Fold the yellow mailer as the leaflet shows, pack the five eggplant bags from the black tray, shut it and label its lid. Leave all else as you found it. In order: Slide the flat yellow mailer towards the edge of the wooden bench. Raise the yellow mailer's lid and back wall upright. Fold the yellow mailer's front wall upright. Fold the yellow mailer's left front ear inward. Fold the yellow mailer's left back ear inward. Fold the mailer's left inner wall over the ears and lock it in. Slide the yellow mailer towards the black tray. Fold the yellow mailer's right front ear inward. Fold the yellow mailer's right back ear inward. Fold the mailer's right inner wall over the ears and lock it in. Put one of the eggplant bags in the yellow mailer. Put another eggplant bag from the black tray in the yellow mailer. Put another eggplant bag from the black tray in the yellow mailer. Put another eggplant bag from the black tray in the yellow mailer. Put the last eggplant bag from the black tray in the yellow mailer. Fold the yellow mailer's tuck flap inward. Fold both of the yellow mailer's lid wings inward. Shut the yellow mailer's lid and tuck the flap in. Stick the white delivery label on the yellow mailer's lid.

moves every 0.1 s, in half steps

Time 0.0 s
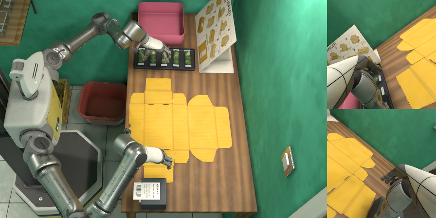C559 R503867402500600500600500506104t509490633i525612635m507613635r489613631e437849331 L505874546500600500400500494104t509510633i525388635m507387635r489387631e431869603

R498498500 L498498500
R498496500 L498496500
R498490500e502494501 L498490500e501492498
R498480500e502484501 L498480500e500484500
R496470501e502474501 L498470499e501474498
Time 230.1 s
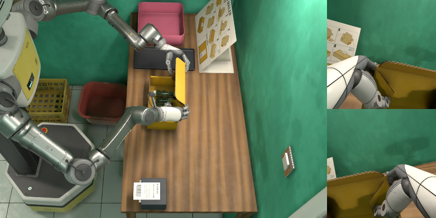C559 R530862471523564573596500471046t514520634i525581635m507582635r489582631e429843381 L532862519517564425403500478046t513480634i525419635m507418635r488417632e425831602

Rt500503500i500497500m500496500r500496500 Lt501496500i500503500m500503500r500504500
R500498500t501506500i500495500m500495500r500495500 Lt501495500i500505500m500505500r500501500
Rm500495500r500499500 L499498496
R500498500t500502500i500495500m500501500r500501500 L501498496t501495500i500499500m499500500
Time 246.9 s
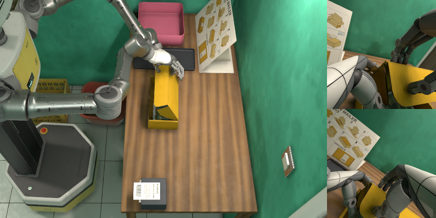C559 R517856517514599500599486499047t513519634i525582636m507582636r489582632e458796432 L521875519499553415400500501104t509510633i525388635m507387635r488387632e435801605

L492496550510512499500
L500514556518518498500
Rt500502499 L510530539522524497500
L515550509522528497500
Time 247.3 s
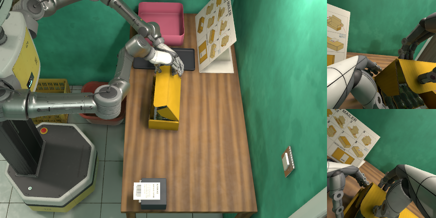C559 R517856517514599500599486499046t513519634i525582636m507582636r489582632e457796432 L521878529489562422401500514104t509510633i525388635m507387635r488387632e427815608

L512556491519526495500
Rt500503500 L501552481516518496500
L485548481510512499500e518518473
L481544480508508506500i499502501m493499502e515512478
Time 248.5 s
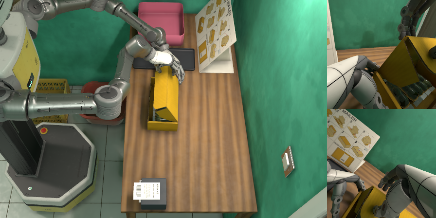C559 R517856517514599500599486499047t513519634i525582636m507582636r489582632e457796432 L522889527481571432404501528104t509510633i524386634m506388635r488387632e431823600

R495512497500502500500
R491524498500504500500
R487536499
R485542498501502496500 Li499508502
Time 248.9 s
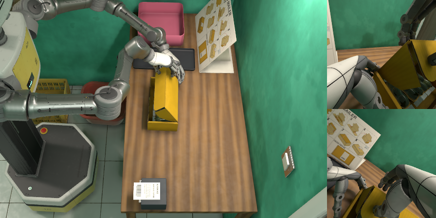C559 R516860517513599499599487498046t514520634i525582636m507582636r489582632e457799432 L522889527481571432404501528104t509510633i525387635m506388635r488387632e431823600

R479546499500502492500e493532504
R471546499500502485500e493534504
R470544497498500476500t501507500e492538502
R471540499497500466500t501509500e489544505
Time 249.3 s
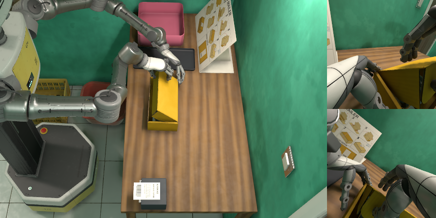C559 R511868517523597499597477497050t513515634i525582636m507582636r489582632e456805432 L522889527481571432404501528104t509510633i525389635m506388635r488387632e431823600

R481528499499500473500t502510500e491532506
Rt502511500
Rt502511499 Li500505502
Rt502512499
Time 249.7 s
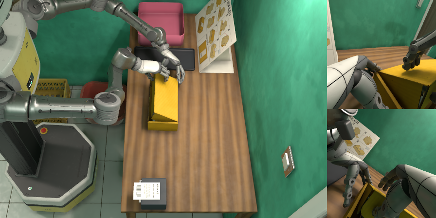C559 R509871517533594499594467497050t513516635i525582636m507582636r489582632e455808432 L522889527481571432404501528104t509510633i525389635m506388635r488387632e431823600

R503504497499500496500t502513499
R495514495498500484500t502513499
R484526496499500471500t502513498 Li499506502
R483534496499500465500t502513498
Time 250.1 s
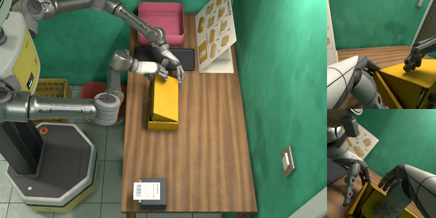C559 R507873517541591499591459498047t513519634i525582636m507582636r489582632e454812433 L522889527480571432404500528104t509510633i525387635m506388635r488387632e431823600

R485534498499500465500
R491524498500500475500
hold
Li499508502
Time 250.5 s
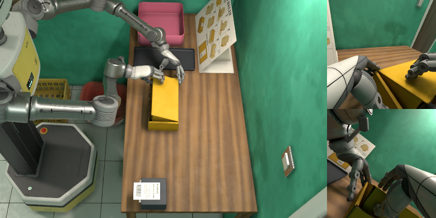C559 R505878517555583499583445498043t514522634i525582636m507582636r489582632e451818435 L522889527481571432404500528104t509510633i525386634m506388635r488387632e431823600

Rt501507499
R503500497500500500500 Li499508503
R503500495501500512500t501506500e505488497 L505494505500502500500
R500498494501500527500 L516486514i500509503
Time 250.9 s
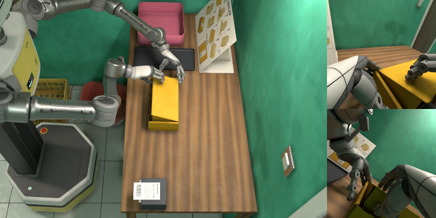C559 R505878517553585499585447499042t514524633i525582636m507582636r489582632e452817435 L522889528480571432404500528104t509510633i525388635m506388635r488387632e431823600

R500498494503502534500t501504500 L515478527500502500500
R497500497501500537500t500503500 L508470533
R497502497501500537500t501504500m499497500e506482492 L502466539i501500500
R495504497502500539500t500502500i500498500 L499468537i500495498
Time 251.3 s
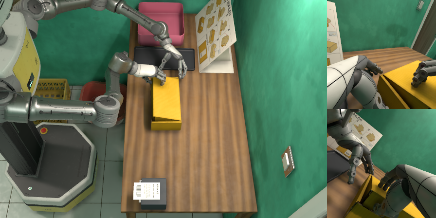C559 R504879516530595499595470498043t514524634i525583636m507584636r489582632e454813432 L524884535480571432404500529102t509510633i525395637m506388635r488387632e431821601

R495508497504500538500m499496499 L499468537i500493498
R495512497504500538500t500497500i500499500m499495499 L499468537i500493498
R495516497502500532500t499495500m500495499e502492508 L497468536
R496520499501500527500 L497470536
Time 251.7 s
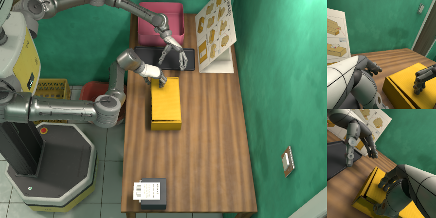C559 R503882516504600500600496498042t514523634i525582636m506581635r489582632e454811431 L525878542480571432404500529104t509510633i525389635m506388635r488387632e429818605

R498514499500500516500 L498480525
R498506499m500501500 L498490509
Rt500499500m500502501
Rm500502500
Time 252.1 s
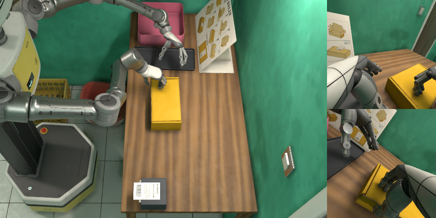C559 R502883516497600500600503498045t514520634i525582636m506580635r489582632e454811432 L524876546480571432404500529104t509510633i525388635m506388635r488387632e428817606

hold
hold
Ri500499499 L498498500
hold
R497502497500500502500 L498498500
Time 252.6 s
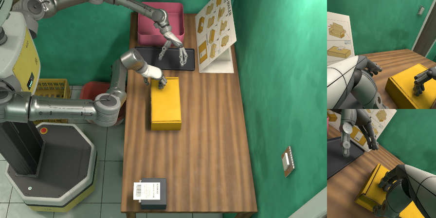C559 R502883516497600500600503498046t514520634i525582635m506581635r489582632e454811432 L525876546480571432404500529104t509510633i525388635m506388635r488387632e428817606

hold
hold
Ri500498501
R493484496t501503500m500498501r500496500 L499496494501504498500t501494501i500503501m500503500r500503500
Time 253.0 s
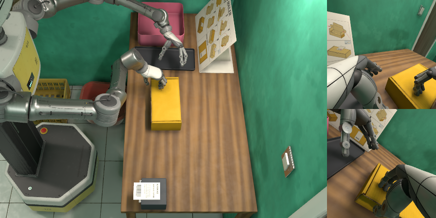C559 R502883516496600500600504498046t514520634i525582635m506582635r489582632e454811432 L524876546479571432404500529104t509510633i525388635m506388635r488387632e428817606

R485448489500502498500t501505500i500495500m500494500r500495500 L498494486504510493500t501491501i500506500m500506500r500507500
R476428469498502492500i500495500r500495500 L499490480505514488500t502488501i500509500m500509500r500510500e517498485
R464446439496504483500t501504500i500495500m500495500r500495500e509472440 L498488476507516486500t502489500i500510499m500511500r500511500
R459474411494506477500t501504500i500496500m500495500r500495500e503486423 L498488476506518484500t502489500i500509500m500511500r500511500
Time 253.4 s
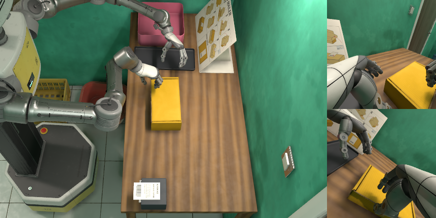C559 R497873508505600499600495496034t514525634i525576635m506575635r489576632e456806424 L525875543479575438408507539080t511496634i525400635m506399635r489399632e430816605

R455492396496506474500i500495500r500496500e495504417 L497490474506518484500t502490500i500510500m500511500r500511500
R456498392493508473500t501504500i500496500e489512418 L498492478507516486500t502489500i500511500m500511500r500511500
R453500390493508473500t500505499r500499500e486512421 L497492478507516486500t502489500i500511500m500511500r500511500
R454500392493508473500t500499500e483512426 L497490478507516486500t502490500i500511500m500511500r500511500
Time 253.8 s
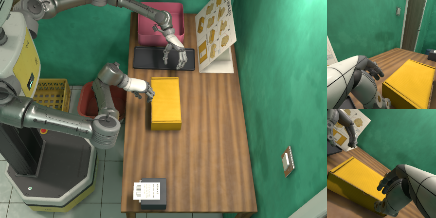C559 R490872486523597495597476492026t515530634i525572635m506572635r489573631e455807406 L525874539480580444415514551054t513483634i525413635m506412635r489412632e432817603

R454500392493508473500t500501500i500499500e481510424 L497490478506518484500t501491500i500511500m500511500r500511500
R454500392493508471500t500507499i500495499m500498500e478512429 L498490478506518484500t501492500i500511500m500512500r500511500
R453500390493508471500t500499500i500499500m501500500e474514430 L498490478507516486500t501492500i500511500m500512500r500511500
R453502390493508471500t500499500i500501500e472514429 L498490478507516486500t501491500i500511500m500511500r500511500
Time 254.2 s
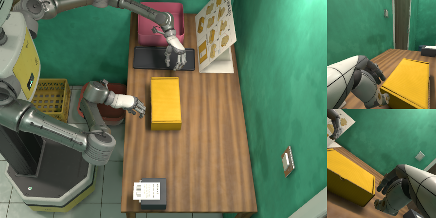C559 R482872464542590490589457488022t516532634i525569635m507571635r489572631e451809391 L525873535482585450423519561030t515473634i525426636m506427636r489426632e434817600

R455502390493508471500m500501500e469514434 L496490476507516486500t501491500i500511500m500511500r500511500
R456502392493508471500e467512434 L496490476505516486500t502491500i500510500m500505500r500506500
R456500392493508473500e455522429 L497490478505518486500t501492500i500505500m500506500r500506500
R454502392493508473500e435544415 L498492478506518484500t500497500i500504500
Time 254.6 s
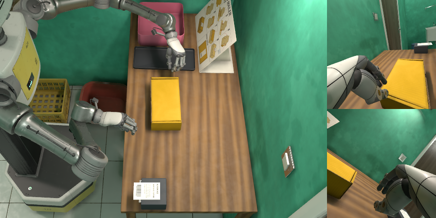C559 R475872442558580484579440486026t515530634i525571635m506572635r489572631e444812377 L525871531484588456434524571010t516463634i525437636m506436636r489435632e436817598

R453504390495508470500e414558406 L498490478506516484500t500497500
R453502390495508470500e399556404 L496490476507516486500t500496499i500505499m500502499
R455502390494508468500e390546406 L496490476507518486500t500500501i500501500m500501500
R455502390492508469500e383536412 L496492476507518486500t500499500
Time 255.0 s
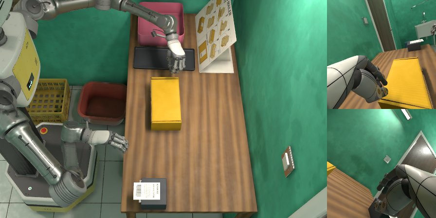C559 R468872422570568479566427484026t515530634i525572635m506572635r489572631e425823357 L526870527489591461444526579005t517460634i525440635m506438635r489437632e438817596

R455502390492508469500e378528419 L497492478506516484500
R456504393495506470500e379520430 L497490480506516484500i500499500
R459506397494506468500e382516441 L497490480507516486500
R468512407492506469500e397518458 L497490480505516486500
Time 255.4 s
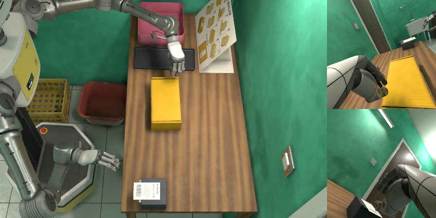C559 R460872397582549472547413485026t515530634i525572635m506572635r489572631e401827342 L526869522495594468458527587006t517460634i525439635m506438636r489437632e440816594

R485522423490504468500e419530481 L497494478505518486500
R503536446489502466500e446548506 L497494480507518486500
R520546464487502464500e466566527 L499492482507516486500
R529556476486502462500e478580545 L498492482506516484500
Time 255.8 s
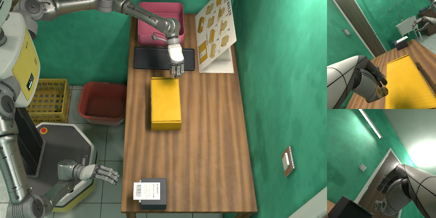C559 R462878387590529468527404490026t515530634i525572635m506572635r489572631e388836341 L526868519500596472470527592006t517460634i525438635m506438636r489437632e442816591

R535560483486502462500e486588557 L497492480506518484500
R530550488488500470500e491572554 L496492483505514488500
R515526494
L498496499500502498500
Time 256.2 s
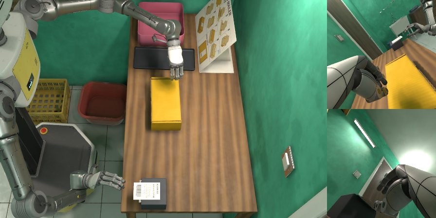C559 R468887384594507467506400498026t515530634i525572635m506572635r489572631e385850351 L526867515505597475481526595006t517460634i525438635m506438636r489437632e443815590

hold
R498498500
R507498496
R526498489e500508506
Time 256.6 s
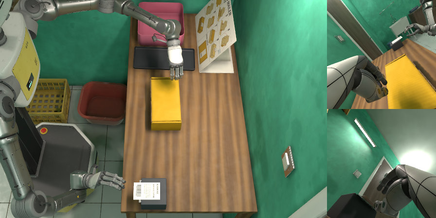C559 R469887384594507467507400498026t515530634i525572635m506572635r489572631e385850351 L526867515505597474482526595006t517460634i525438635m506438636r489437632e443816590

R542500485e502512510
R545500482
R545498482
R545498482
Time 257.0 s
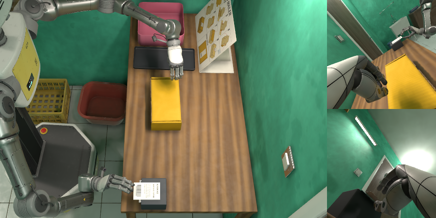C559 R479887380594507466507400498026t515530634i525572635m506572635r489572631e387851352 L526867516505597474481526595006t517460634i525438635m506438636r489437632e443816590

R536500487
R519498493
L496498501
R498498500
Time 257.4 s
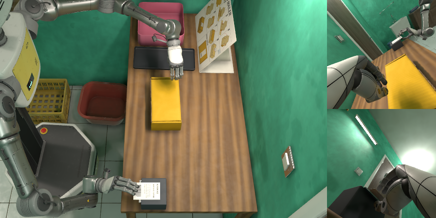C559 R483887379594507466507400498026t515530634i525572635m506572635r489572631e389851353 L526867516505597474481526595006t517460634i525438635m506438636r489437632e443816590

hold
Rt500502500i500497500m500497500r500496500
Rt501504500i500495500m500495500r500495500
Rr500495500
